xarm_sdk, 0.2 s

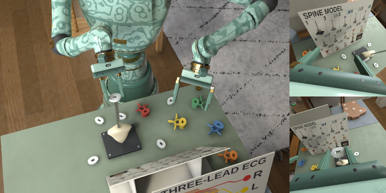R 504 71 342, 64 34 -69, 48 -88 0, 45. L 439 338 274, 64 -10 -76, -15 -99 0, 110. Base. Camera 1144 300 1218, -59 -11 -80, -19 98 0
right.set_servo_cartesian([504.2, 71.3, 341.9, 179.7, -46.6, 28.6])
right.set_gripper_position(345)
left.set_servo_cartesian([439.0, 338.1, 273.9, -179.8, -40.5, -8.9])
left.set_gripper_position(850)
base.move(0.0, 0.0, 0.0)

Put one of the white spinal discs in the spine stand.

right.set_servo_cartesian([495.0, 68.7, 339.0, 179.7, -46.6, 28.6])
right.set_gripper_position(269)
left.set_servo_cartesian([438.9, 337.9, 274.0, -179.8, -40.5, -8.9])
base.move(0.1, -0.1, 0.0)
